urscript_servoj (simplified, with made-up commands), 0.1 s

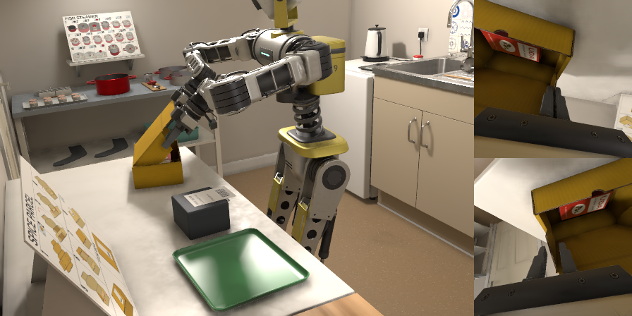R joints 78 51 -96 137 -150 90 100, 423 -170 992, 69 -8 -72, 16 99 4, 25. L joints 83 26 -100 121 -147 84 98, 456 32 982, 69 -9 -72, 8 100 -4, 2. Torso joints 461. Base. Camera 612 1445 1434, -24 -91 -34, -96 28 -6
right: servoj([1.3620, 0.8820, -1.6689, 2.3982, -2.6166, 1.5688, 1.7375])
right: rq_move(197)
left: servoj([1.4434, 0.4519, -1.7453, 2.1075, -2.5653, 1.4640, 1.7110])
left: rq_move(250)
set_torso([0.461])
set_base([0.000, 0.000, 0.0000])

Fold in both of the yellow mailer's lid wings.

right: servoj([1.3755, 1.0653, -1.5609, 2.4481, -2.4060, 1.3802, 1.6852])
right: rq_move(188)
left: servoj([1.4431, 0.4500, -1.7446, 2.1057, -2.5650, 1.4635, 1.7117])
left: rq_move(245)
set_base([0.000, 0.000, -0.0003])
